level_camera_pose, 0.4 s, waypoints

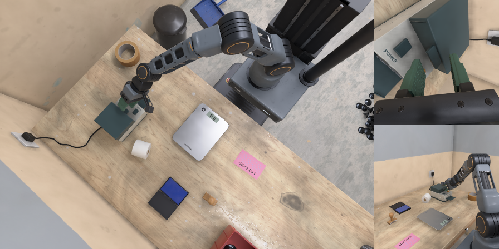R -250 959 249, -59 65 -48, -50 -76 -41, 42. Camera 1967, 0 99 17, 100 0 0
R437740312441565452450424459042

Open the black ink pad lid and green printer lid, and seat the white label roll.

R433741307441565452450424459042
